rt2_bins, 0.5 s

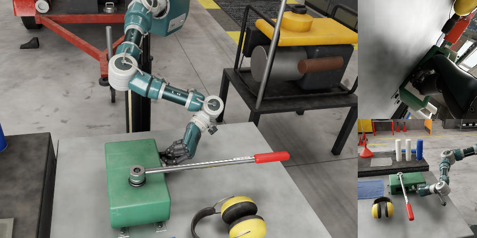R 427 -540 935, -71 -56 -43, 69 -68 -25, 0, tips 14 43 123, 24 45 123, 5 61 124, -10 41 58, -21 41 52. Camera 840 -1214 1660, -39 71 -59, 85 53 7

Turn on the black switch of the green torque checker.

0 129 127 129 100 74 120 254 128 129 127 127 127 127 128 128 128 128 129 127 128 128 128
